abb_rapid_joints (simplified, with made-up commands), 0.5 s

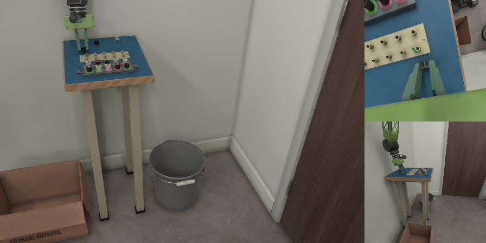R joints -9 68 83 -14 46 157, 918 100 810, -22 -22 -95, -69 72 0, 19. Torso joints 816. Camera -46 -848 1401, 73 37 -58, 47 -88 4
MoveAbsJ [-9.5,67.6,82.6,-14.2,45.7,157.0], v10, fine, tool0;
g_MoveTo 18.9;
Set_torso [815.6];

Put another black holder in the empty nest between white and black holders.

MoveAbsJ [-5.1,65.9,83.2,4.3,46.8,135.3], v150, fine, tool0;
g_MoveTo 14.0;
